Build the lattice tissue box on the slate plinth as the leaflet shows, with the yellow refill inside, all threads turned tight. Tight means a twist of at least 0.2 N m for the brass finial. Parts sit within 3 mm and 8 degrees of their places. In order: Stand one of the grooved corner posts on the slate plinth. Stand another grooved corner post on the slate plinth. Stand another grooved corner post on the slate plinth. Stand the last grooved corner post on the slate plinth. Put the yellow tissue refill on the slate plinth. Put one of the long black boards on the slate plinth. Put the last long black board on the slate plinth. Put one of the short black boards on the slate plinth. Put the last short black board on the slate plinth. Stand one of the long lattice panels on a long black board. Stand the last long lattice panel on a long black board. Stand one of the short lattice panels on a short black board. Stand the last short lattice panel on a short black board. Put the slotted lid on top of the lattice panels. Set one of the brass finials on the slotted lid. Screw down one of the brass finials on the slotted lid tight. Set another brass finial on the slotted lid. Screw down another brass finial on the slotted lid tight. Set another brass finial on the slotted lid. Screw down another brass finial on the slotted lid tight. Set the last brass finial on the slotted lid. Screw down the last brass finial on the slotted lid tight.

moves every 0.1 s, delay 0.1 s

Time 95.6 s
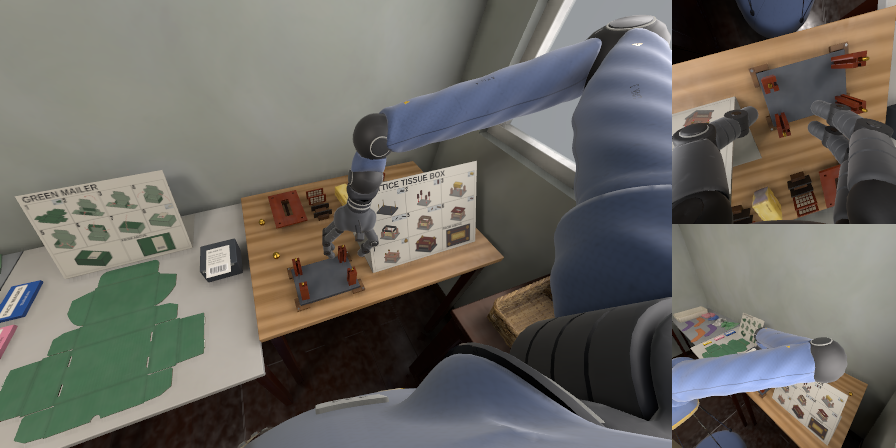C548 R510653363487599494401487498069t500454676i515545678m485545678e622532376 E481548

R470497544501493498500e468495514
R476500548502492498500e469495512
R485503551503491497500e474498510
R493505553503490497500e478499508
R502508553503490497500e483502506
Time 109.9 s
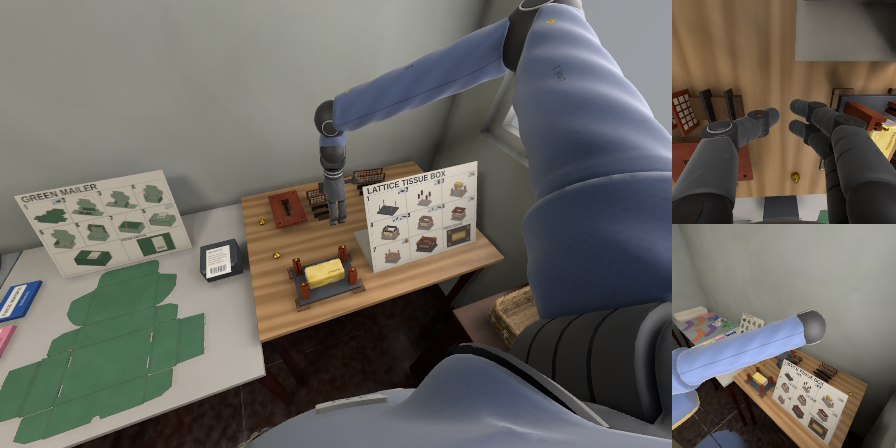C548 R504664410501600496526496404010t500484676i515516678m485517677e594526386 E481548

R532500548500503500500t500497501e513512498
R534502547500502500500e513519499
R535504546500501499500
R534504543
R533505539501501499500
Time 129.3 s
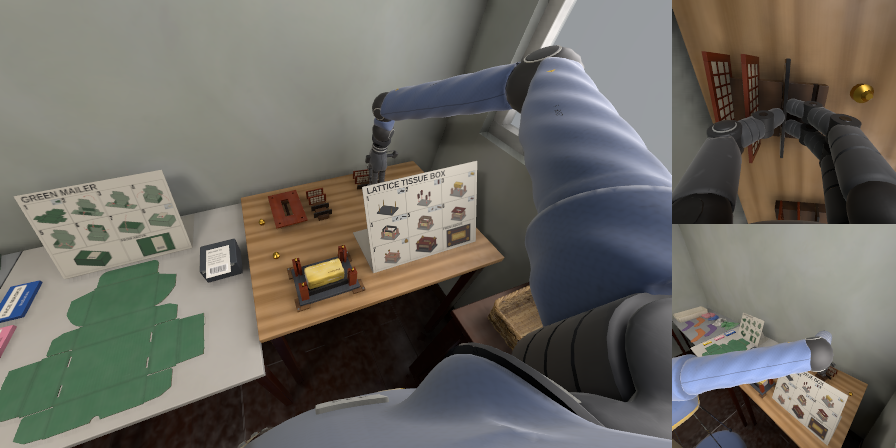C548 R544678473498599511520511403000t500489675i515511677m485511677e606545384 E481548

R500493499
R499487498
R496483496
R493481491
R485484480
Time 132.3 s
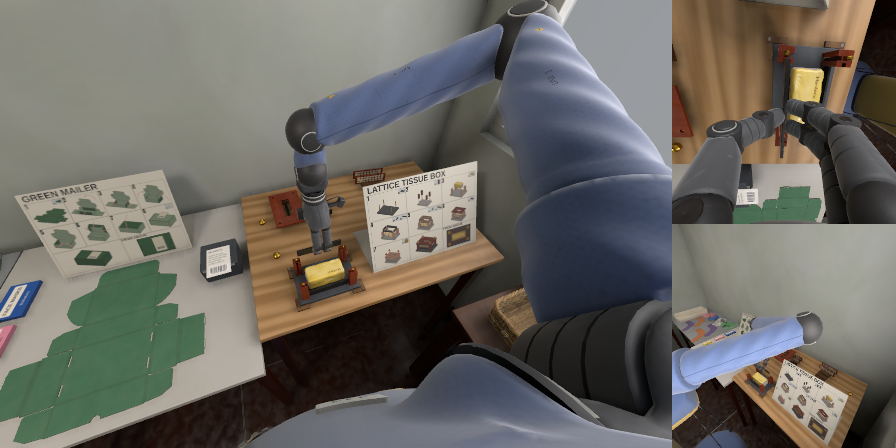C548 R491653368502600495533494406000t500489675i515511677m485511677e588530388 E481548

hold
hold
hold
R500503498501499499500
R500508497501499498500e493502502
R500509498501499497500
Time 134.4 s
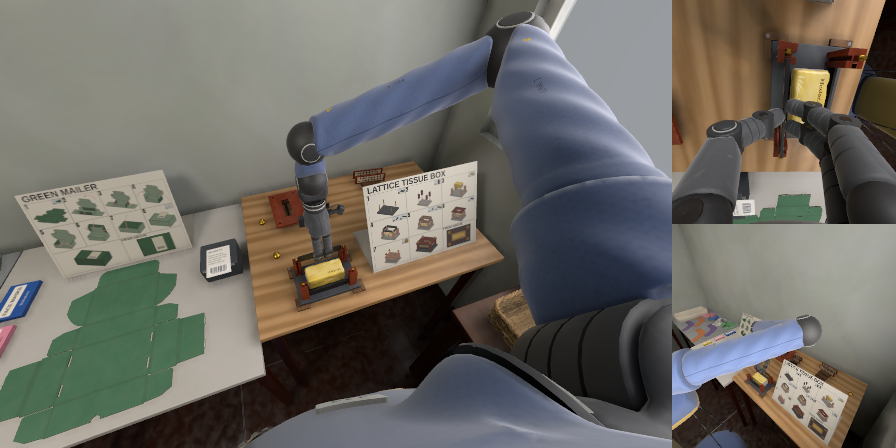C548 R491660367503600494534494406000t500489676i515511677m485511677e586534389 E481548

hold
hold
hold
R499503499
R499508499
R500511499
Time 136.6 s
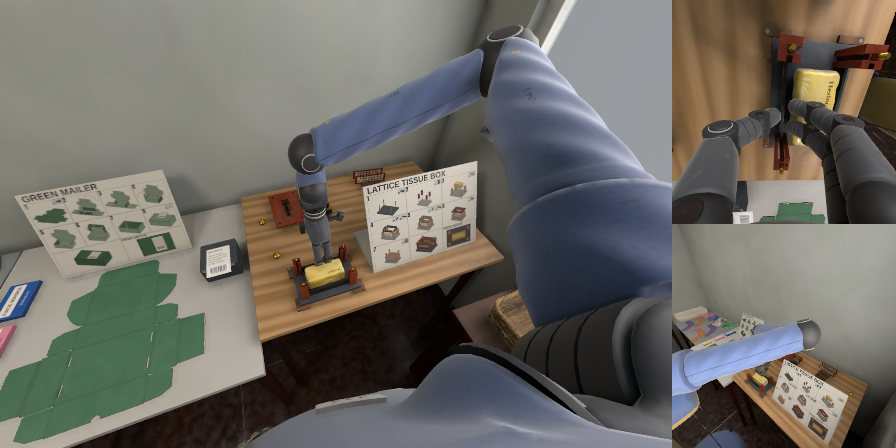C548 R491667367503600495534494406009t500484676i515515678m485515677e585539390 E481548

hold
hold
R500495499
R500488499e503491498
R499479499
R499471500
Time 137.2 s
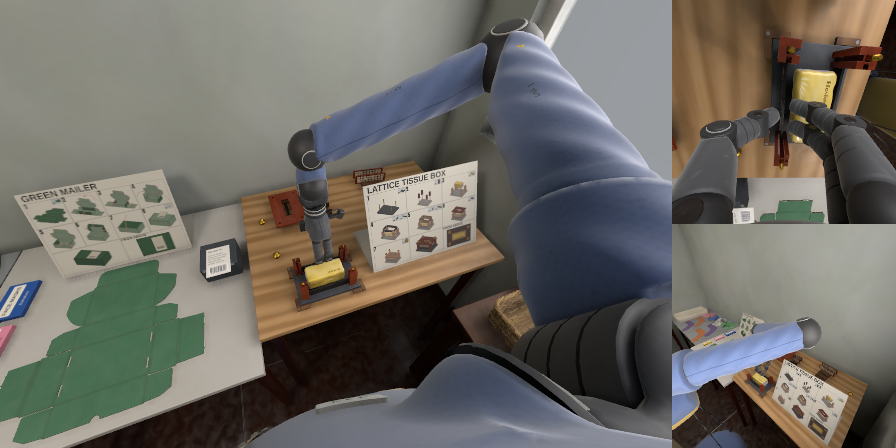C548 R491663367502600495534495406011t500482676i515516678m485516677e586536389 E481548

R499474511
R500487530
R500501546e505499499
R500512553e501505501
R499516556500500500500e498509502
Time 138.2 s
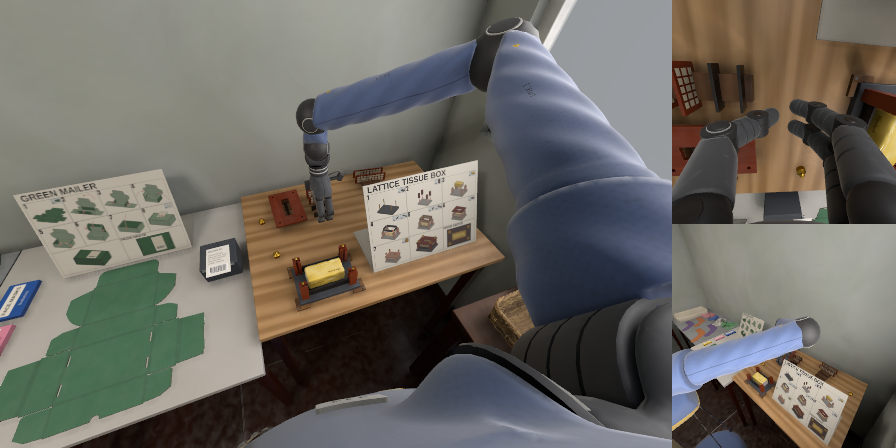C548 R491667414503600493533492406011t500482676i515516678m485516677e584536389 E481548

R499511533
R499507522
R500502512
R500500504
hold
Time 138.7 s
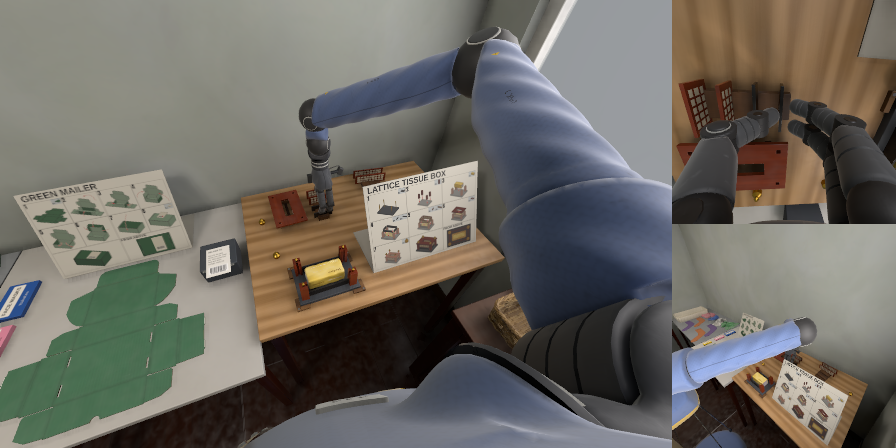C548 R491672429503600493533493406011t500482676i515516678m485516677e578539391 E481548

hold
hold
hold
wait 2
R498503498
R497507498
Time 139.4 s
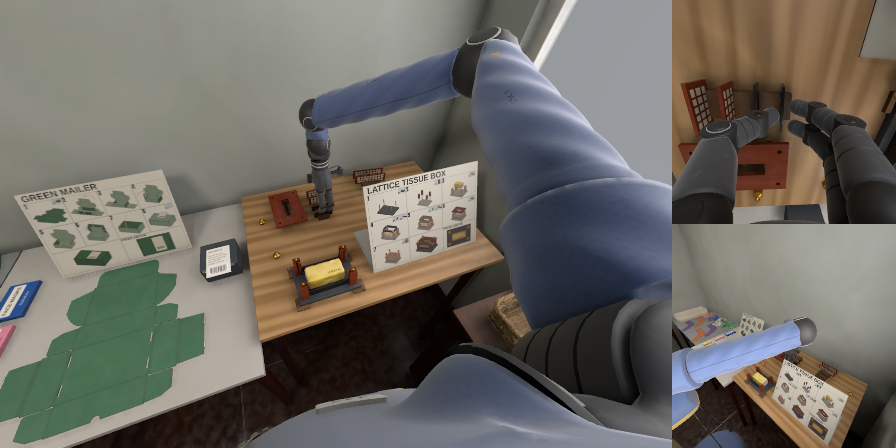C548 R491672429502600494533494406011t500482676i515516678m485516677e578540391 E481548

R497510499
R498510499
R499508499
R499506499
R500503498
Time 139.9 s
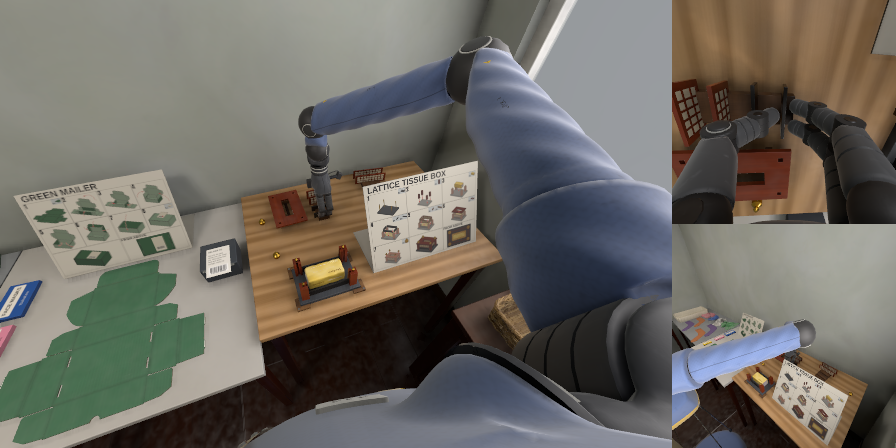C548 R490678429503600494533493406011t500482676i515516678m485516677e576543391 E481548

R500501498m500500501
Rt500499501
hold
R500501498499500500500t500502501i500497501m500496500
Rt500503501i500496501m500494500
Rt500504500i500495500
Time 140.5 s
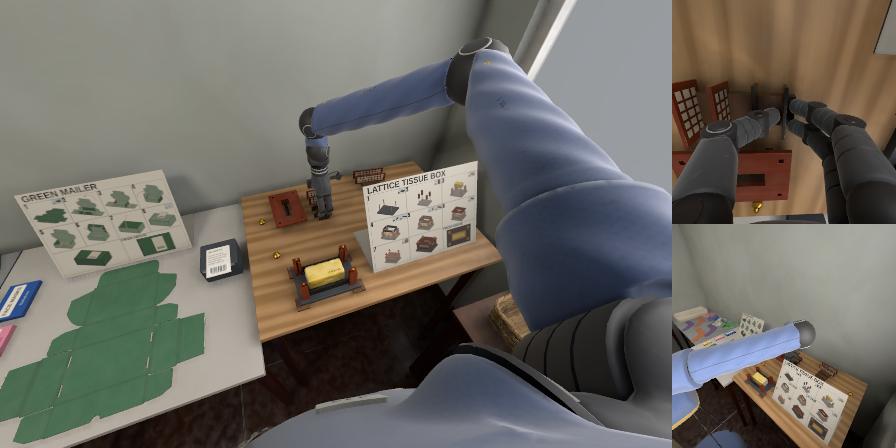C548 R490678429502600494533494406010t500483676i515516678m485516678e576544391 E481548

Rt500505500i500494500m500494500
Rt500505500i500494500m500495500
R500501497t500501500i500499499m500498499
Rt500507497i500495497m500493497
Rt500514493i500490495m500488494
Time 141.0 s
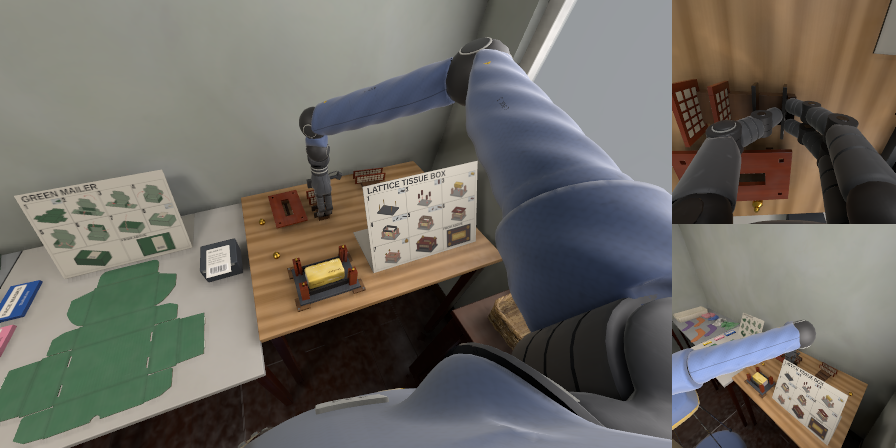C548 R490678429502600494533494406002t500486677i515511679m485511679e576544391 E481548

Rt500519490i500486493m500485492
Rt500518491m500485493
Ri500486494
hold
hold
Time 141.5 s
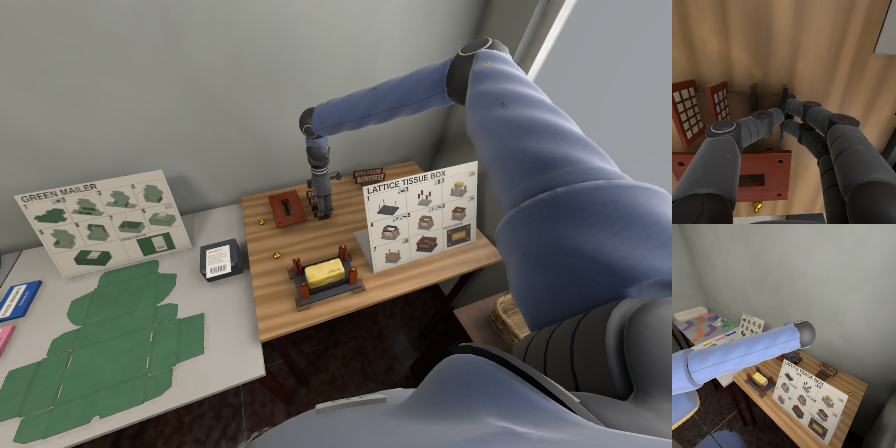C548 R490678429502600494533493406000t500488675i515510678m485509678e576544391 E481548

R499495498
R499488498
R499482497
R499478493500503500500
R497477483500510500500e508491498
R494478470500516500500e510494498
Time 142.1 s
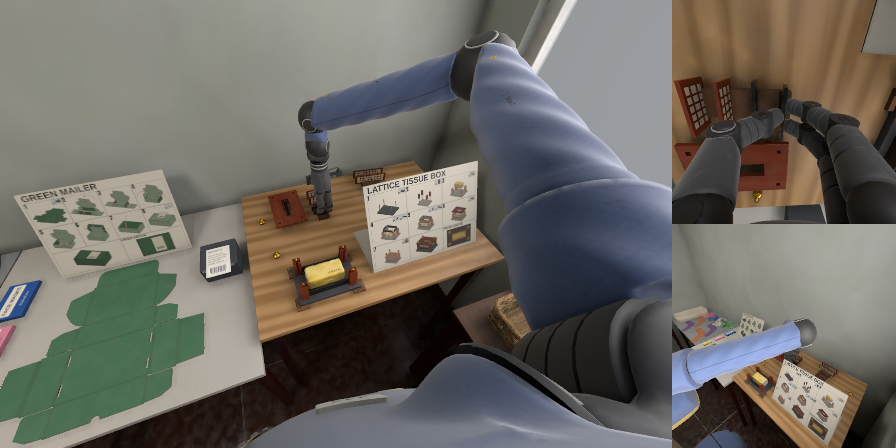C548 R490672427502600494531493405000t500488676i515510678m485509678e578540391 E481548

R492480457500523500500e516498497
R490482448500529500500
R491483443499532499500
R489482442499533500500
R489483443499533500500e510503499
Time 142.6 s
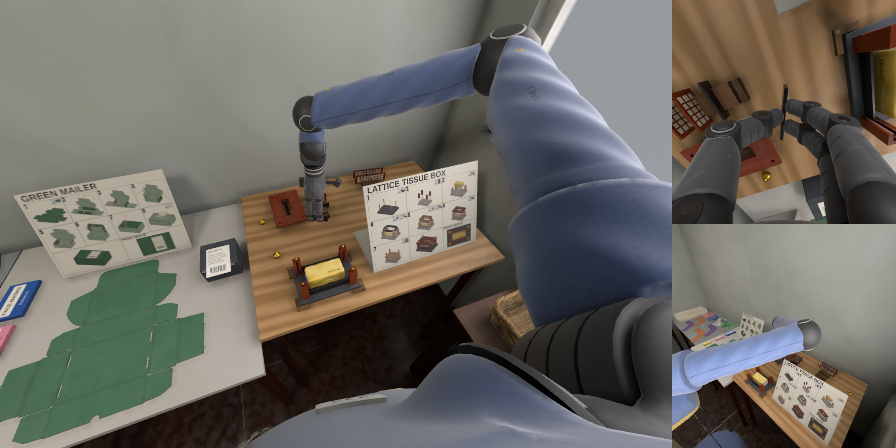C548 R486661404499600494485494401000t500488675i515510678m485509678e586538389 E481548

R490483444498532500500e503501499
R489483443498531500500e500502500
R489484443499531500500e497503501
R489483446499530500500e493500502
R490485447498530500500e488499502
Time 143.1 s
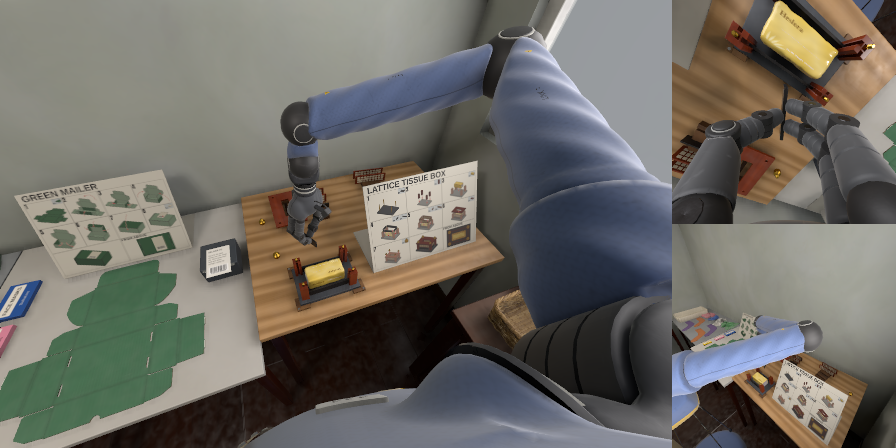C548 R481652374495600497431494428000t500488675i515510678m485509678e587539389 E481548

R491490453498526500500e485491502
R493497460499521500500e478477500
R495504474499514500500e482475499
R497510487499507500500e491491500
R499509495e498502500
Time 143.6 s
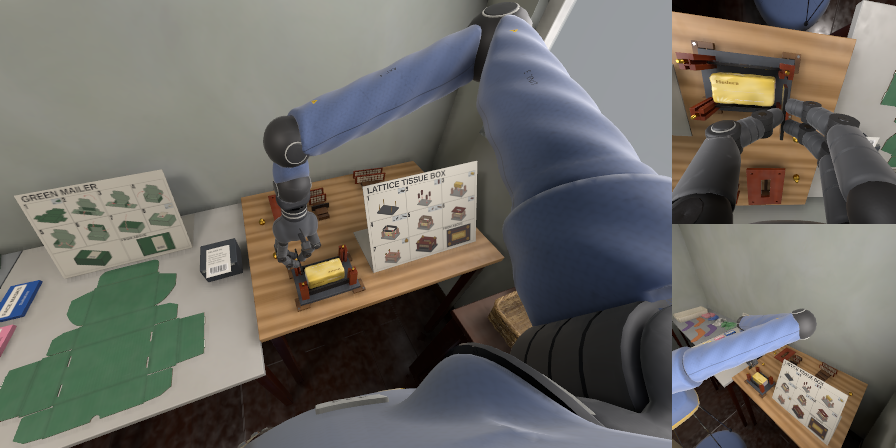C548 R477650351493600499407493465000t500488675i515510678m485509678e577530390 E481548

hold
hold
hold
hold
hold
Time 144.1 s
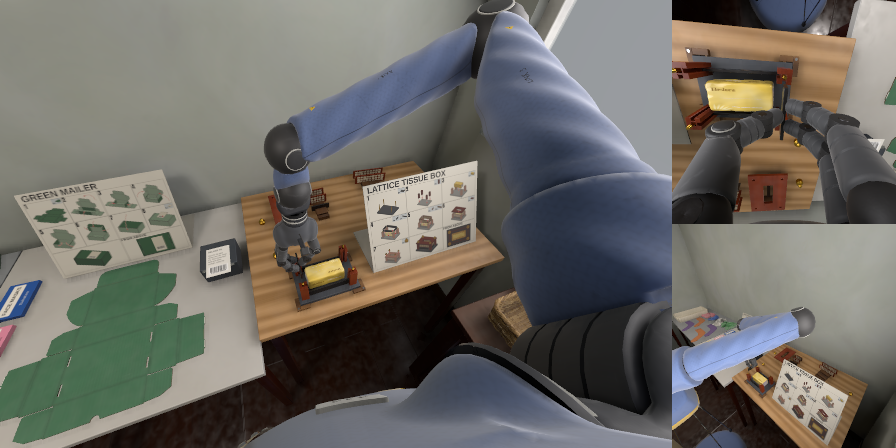C548 R477652350493600498406493467000t500488675i515510678m485509678e575529390 E481548

hold
hold
R499504498498499499500
R499508497496498498500
R499510498496498498500
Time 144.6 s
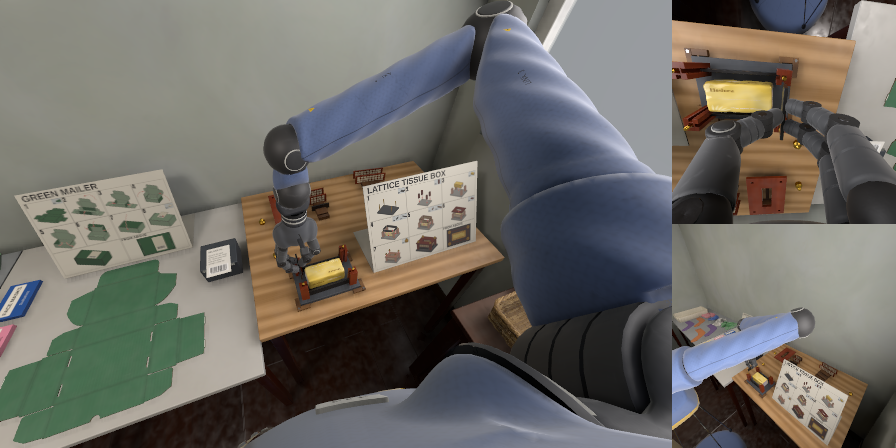C548 R477653350494600496406493466000t500488675i515510678m485509678e575530390 E481548

R499510499497499498500
R499508499
R499505499
R499502500
hold
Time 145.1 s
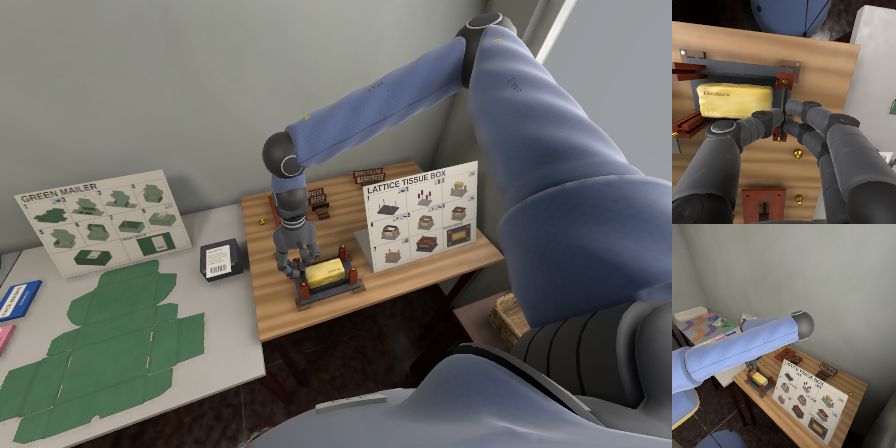C548 R476658350497600492407494465000t500488675i515510678m485509678e574534391 E481548

R500500499501500501500
R500501498502500501500
R500500498503499501500
R500500499
R499500498501501500500
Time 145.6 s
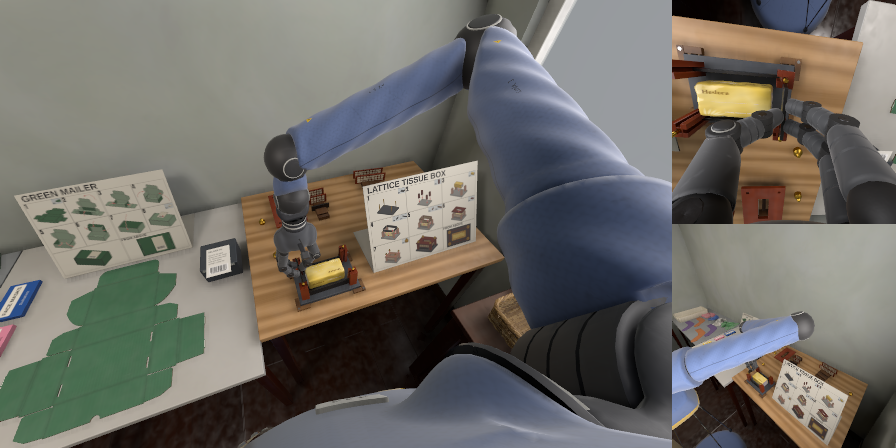C548 R476659350495600495407493464000t500488675i515510678m485509678e574535391 E481548

R499500498501503500500
R499500498502501500500
R500500497503499501500
hold
hold
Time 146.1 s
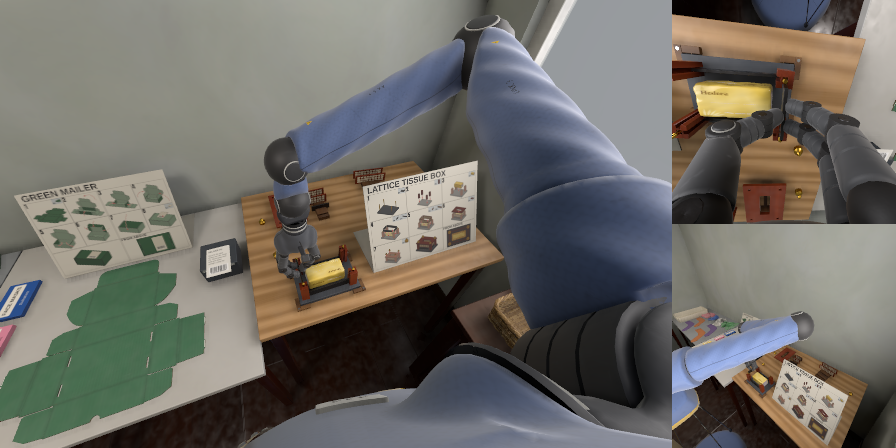C548 R477659350494600498407494465000t500488675i515510678m485509678e573535391 E481548

hold
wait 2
R500494499
R500488499
R499486499e503489498
R499486499
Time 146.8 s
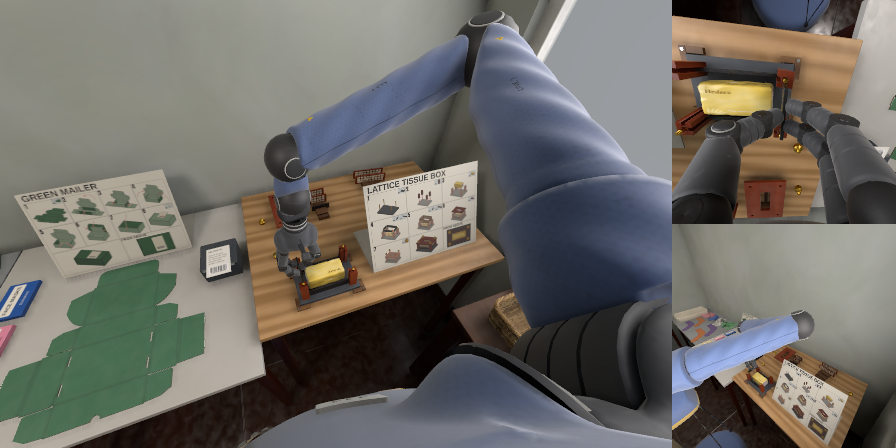C548 R477656350494600498407494465000t500488675i515510678m485509678e574534391 E481548

R499490498
R499497498
hold
hold
hold
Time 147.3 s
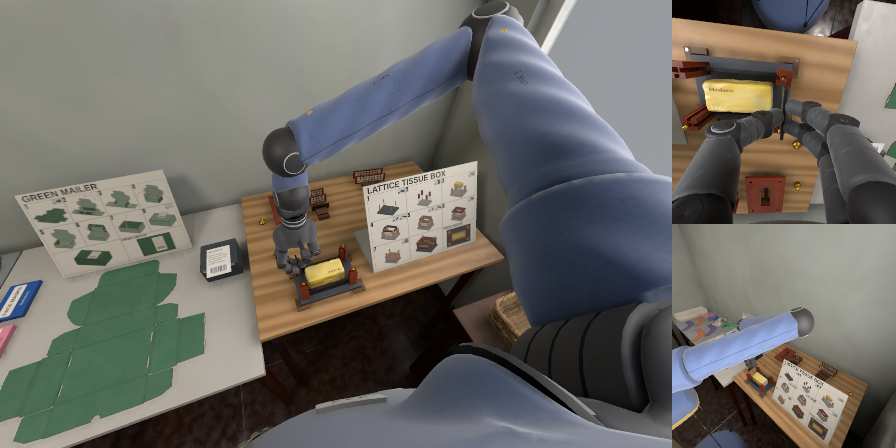C548 R477654350494600498407494465000t500488675i515510678m485509678e574531390 E481548

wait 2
R500502499498500499500
R500505499496500498500
R499507500496500498500
R499507500497500499500
R499506499
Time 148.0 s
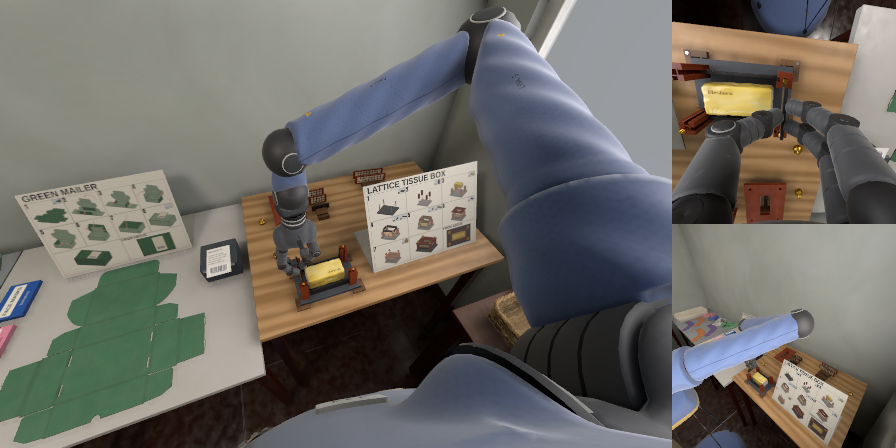C548 R477656350496600494407494465000t500488675i515510678m485509678e574533391 E481548

R499504499
R499502500
R499501501
R500500500501500500500
R500500498503500501500
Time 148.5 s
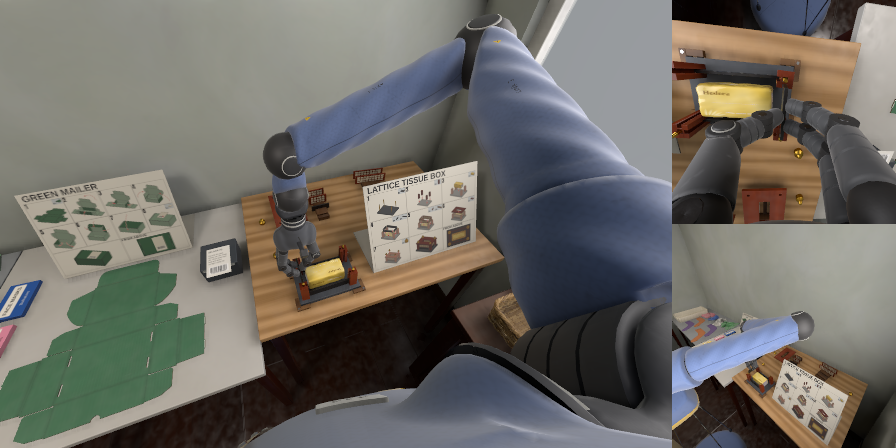C548 R476659351496600492407494465000t500488675i515510678m485509678e574535391 E481548

R500500497503499501500
R500500498502498501500
R499500498501500500500
R499500498501503500500
R499500498502502501500
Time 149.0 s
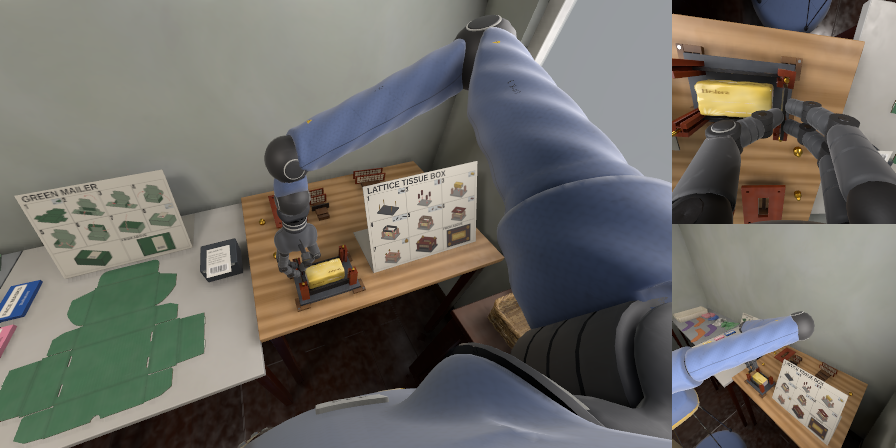C548 R476659350495600496407494464000t500488675i515510678m485509678e573535391 E481548

R500500497502499501500
hold
R500499499501500500500
hold
Rt500516493i500485494m500484493
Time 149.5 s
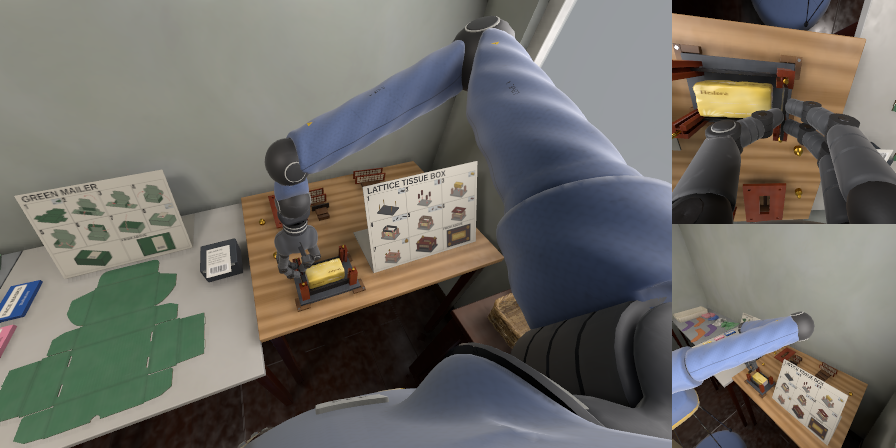C548 R477660350494600498407494465000t500488675i515510678m485509678e573536391 E481548

hold
hold
R499504498
R499509498
R500511499e499507500
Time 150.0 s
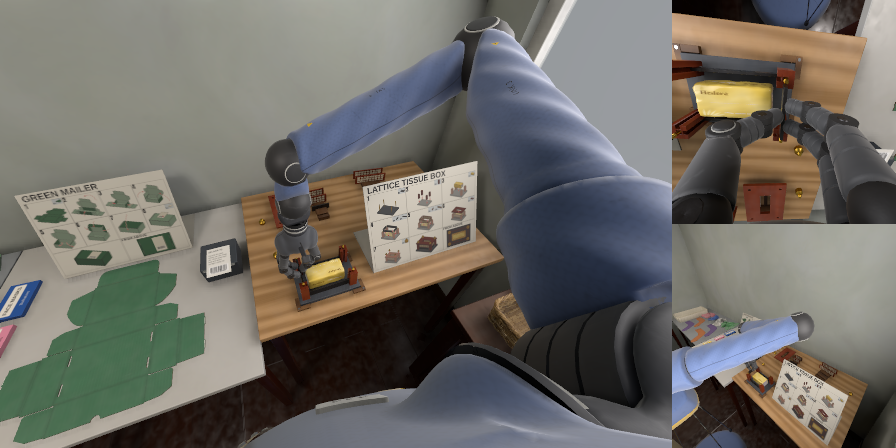C548 R477661350494600498407494465000t500488676i515510678m485509678e573536391 E481548

R500511499
R499508498
R499506498
hold
hold
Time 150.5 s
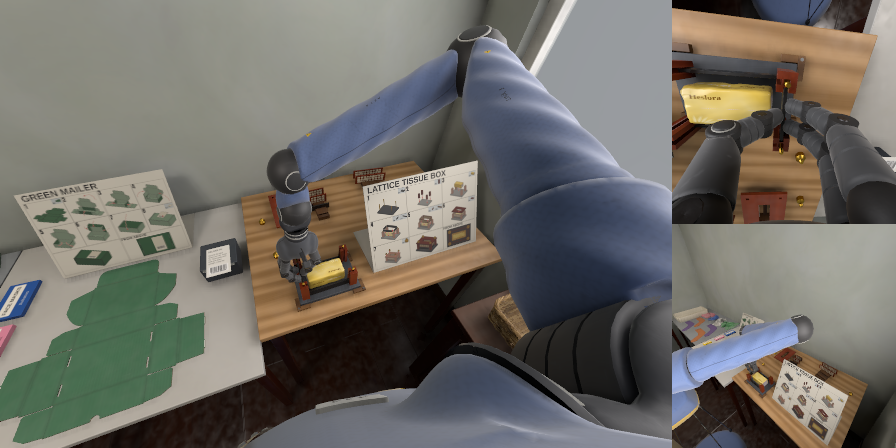C548 R477666350494600498407494465000t500488676i515510678m485509678e572539392 E481548

hold
Rt500509497i500493497m500492497
Rt500501500i500499500m500499500
Rt500499500i500501500m500501500
Rt500497500i500503500m500503500
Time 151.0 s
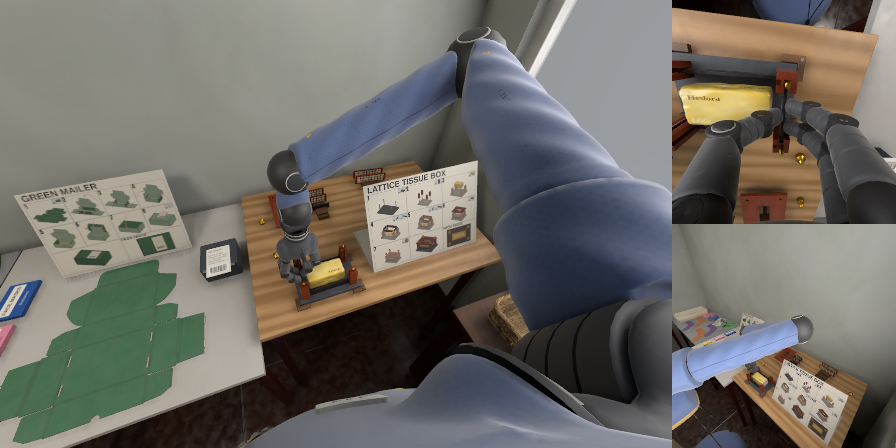C548 R477666350494600498407494465001t500487676i515510678m485510678e572540392 E481548

Rt500497499i500504499m500504499
Rt500497499
Rt500498500i500504500m500504500
hold
hold
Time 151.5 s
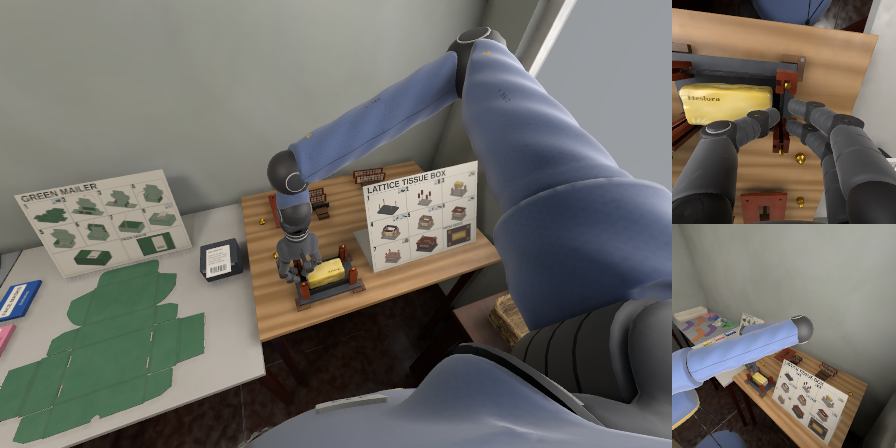C548 R477666350494600498407494465009t500483676i515515678m485514678e572540392 E481548

hold
Rm500501500
hold
R500495499
R500489499
R499481499
R499473499
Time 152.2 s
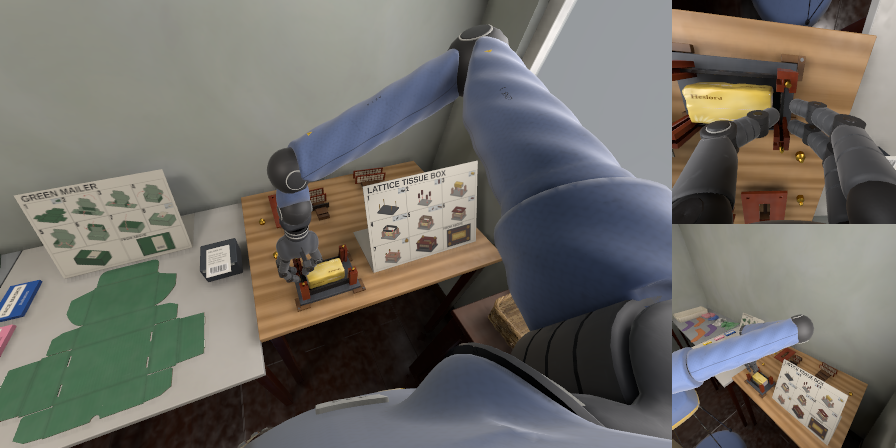C548 R477664350494600498407494465012t500482676i515516678m485516678e573538392 E481548

R500472508500496499500
R502478522500488498500e511480496
R503487537501481498500e512484496
R504497547502476498500e511492497
R505503554502473497500e507495498
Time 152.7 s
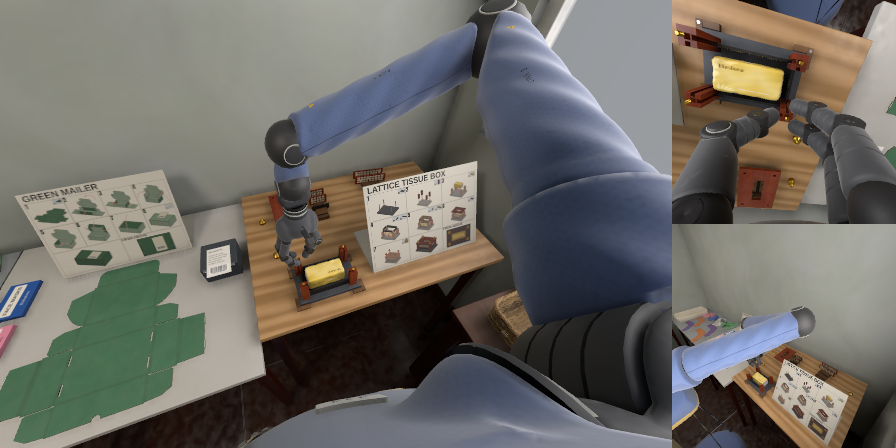C548 R478653360496600498414496449012t500482676i515516678m485516678e577529390 E481548

R505504556502472497500e504496499
R505504555503472498500e502496499
R505503554504472499500e501496499
R506504554504472499500e499497499
R506504555504472499500e497498500
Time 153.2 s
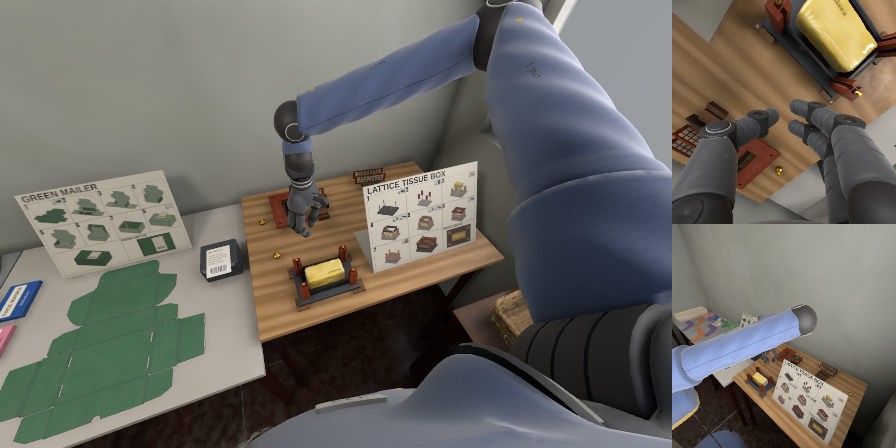C548 R481656390500600500452500412012t500482676i515516678m485516678e579526389 E481548

R506504555504472499500e497498500
R506504555505472499500e496498500
R505504554505472500500e497498500
R504502552504473501500
R505505545504477501500
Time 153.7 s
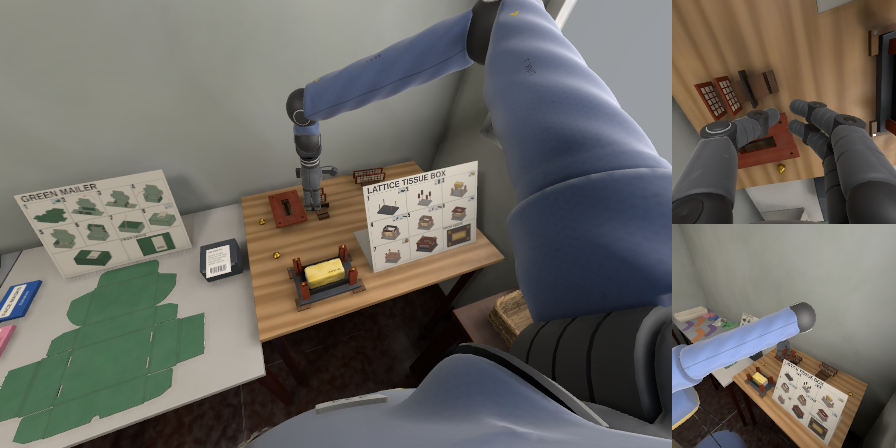C548 R484659422500600506504506400012t500482676i515516678m485516678e577523388 E481548

R504511535504482500500
R502514522503488500500
R500514509502494501500
R500511501
R500504499
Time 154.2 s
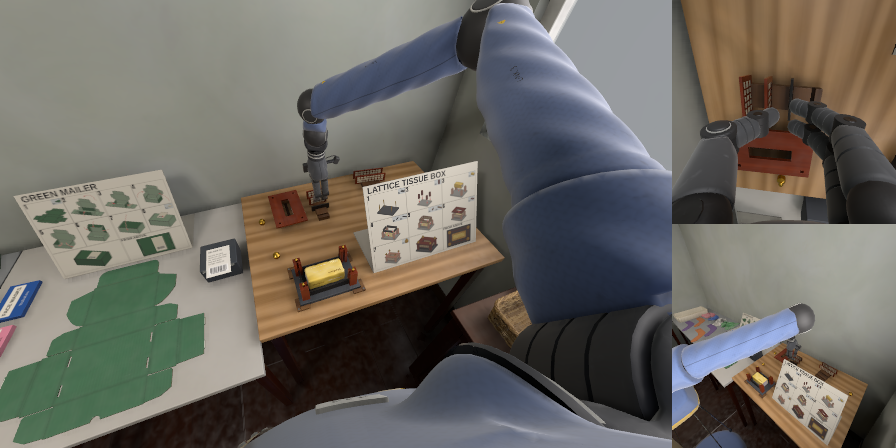C548 R486665439497600509533509406012t500482676i515516678m485516678e575527389 E481548

hold
hold
hold
hold
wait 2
R501503497
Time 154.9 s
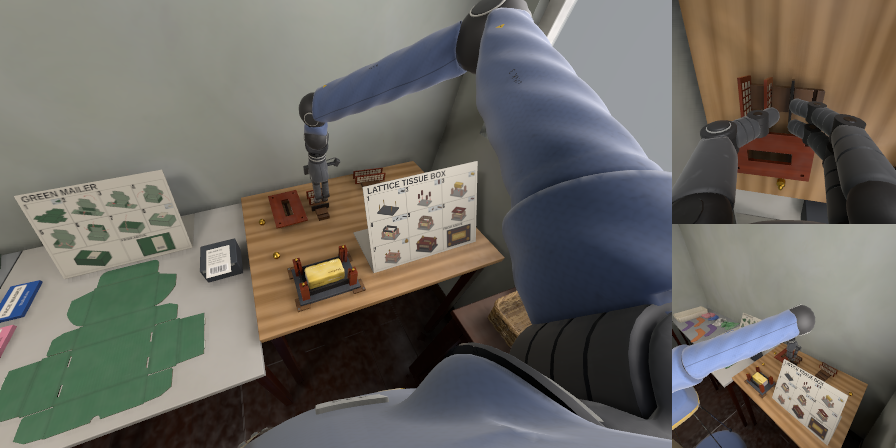C548 R486666439496599510533510406012t500482676i515516678m485516678e575528389 E481548

R502508495
R503514494
R503516495
R502515496
R500511498e500515502
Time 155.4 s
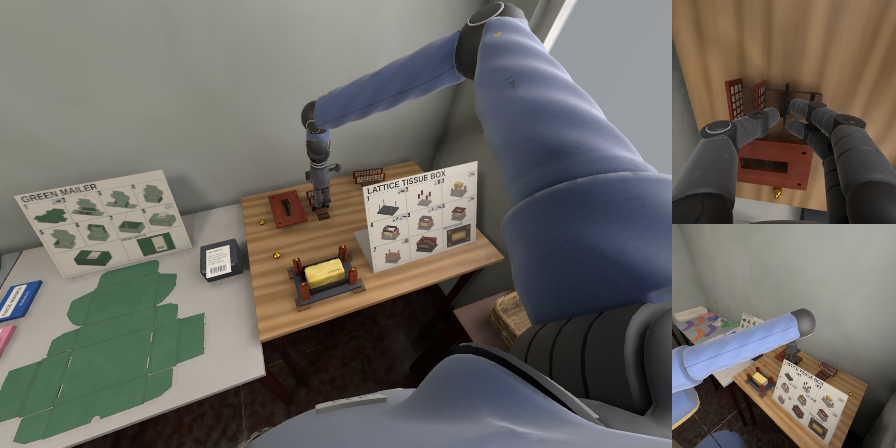C548 R487673438497599510533510406012t500482676i515516678m485516678e576531390 E481548

R499509498e501517502
R500508498e500517502
R499504499e501511501
R499500499e498507501
Re498505501
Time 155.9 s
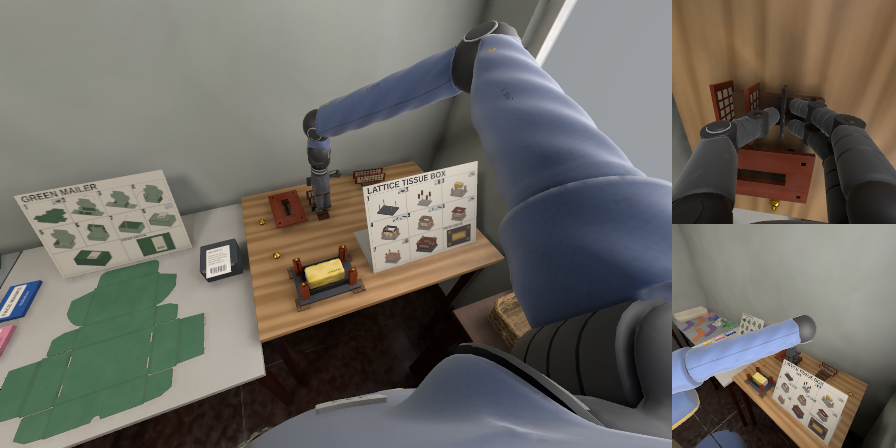C548 R487678437496599510533510406011t500482676i515516678m485516678e577537391 E481548

hold
hold
Rt500503500i500496500m500496500
Rt500504500i500495500m500495500
Rt500504500
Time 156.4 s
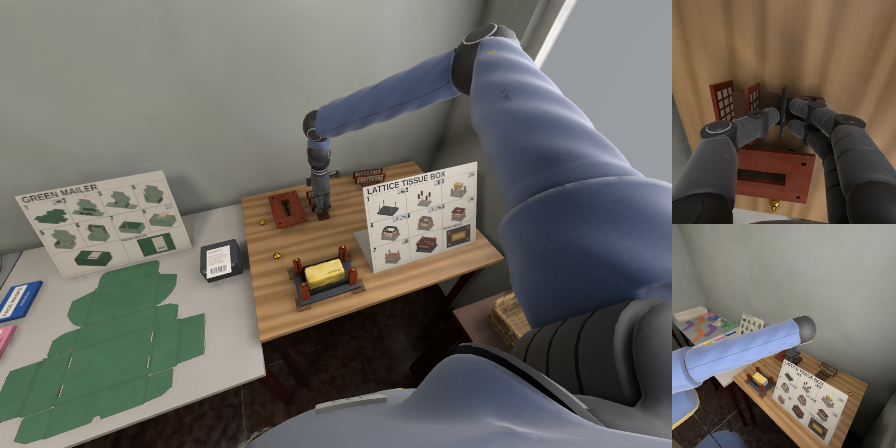C548 R487678438497599510533510406010t500483676i515516678m485516678e577538391 E481548

Rt500504500i500495500m500495500
Rt500504500i500495500m500495500
Rt500501500i500499500m500499500
Rt500507496i500495497m500495497
Rt500514493i500490495m500490495
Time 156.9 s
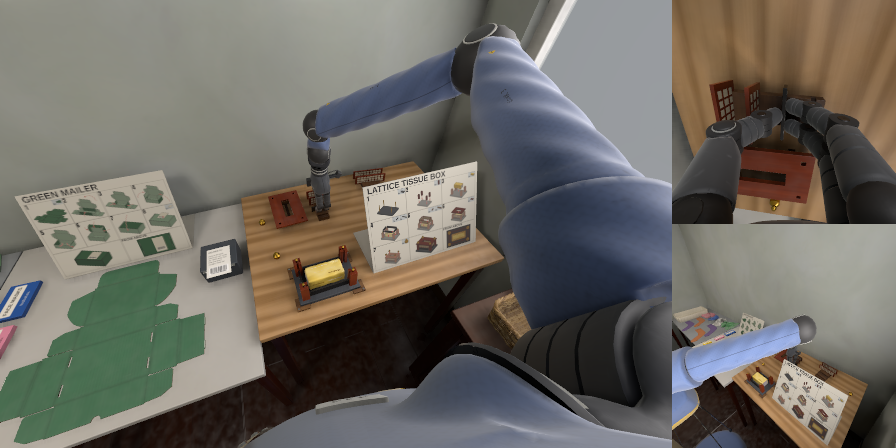C548 R487678438497599510533510406002t500486677i515511679m485511679e577538391 E481548

Rt500519490i500486493m500486493
Rt500517492
Rt500517492m500486494
hold
hold
R500493499
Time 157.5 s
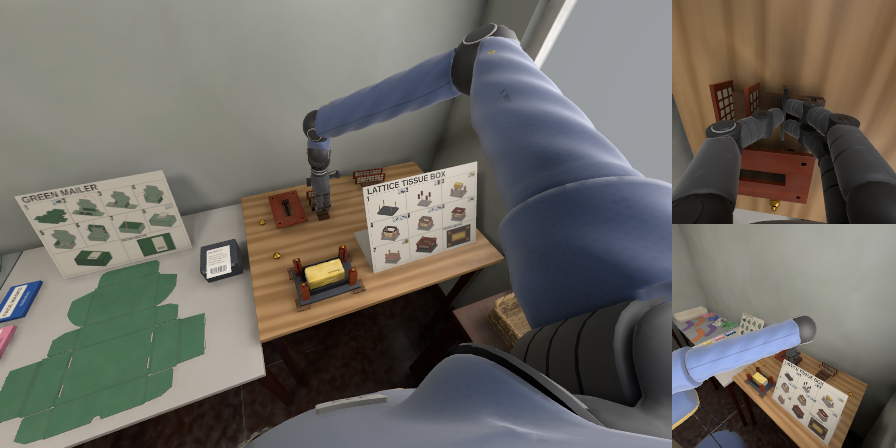C548 R487679437497599510533510406000t500488675i515510677m485510677e577538391 E481548

R500487498
R500482495500498499500
R500480490500495499500
R502480478499488499500
R506482466498480499500
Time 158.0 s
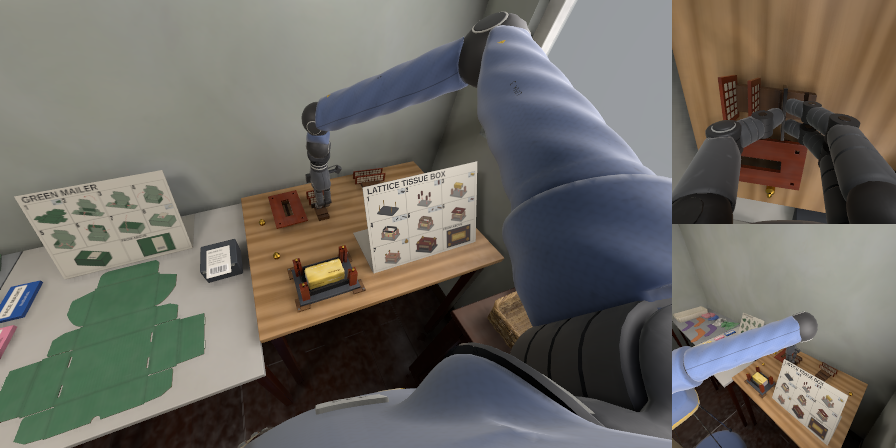C548 R488671434497599510539510408000t500488675i515510677m485510677e579534390 E481548

R508482456497473498500e514481494
R509480451496468498500e511477493
R510480450496466497500e509477493
R511481451497466496500e513489495
R513482449497467496500e516498496
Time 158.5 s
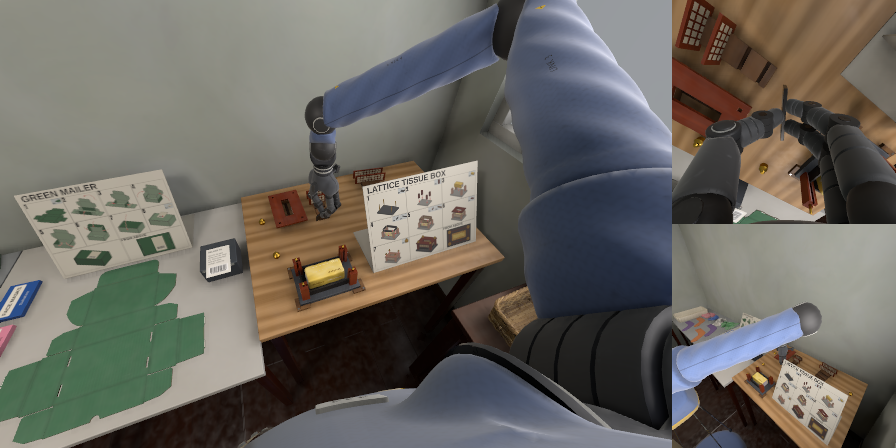C548 R493660410497600504582504443000t500488675i515510677m485510677e586521386 E481548

R516482448497469496500
R519482446498473496500
R521484446498477497500
R522490448498476497500e512489493
R522496452499475496500e506490495
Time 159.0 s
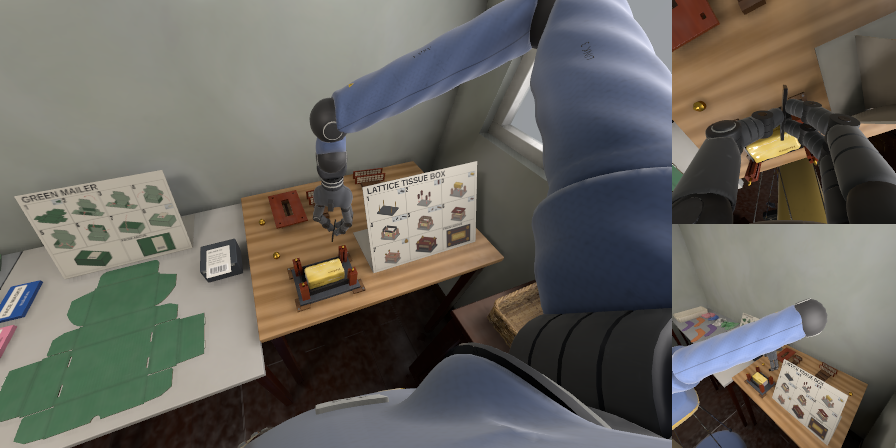C548 R504652382502600501600498493000t500488675i515510677m485510677e596516383 E481548

R518499459499476496500e502496498
R514501467499479497500e501498499
R510501476499484497500
R507501484499490498500
R503500491499495499500
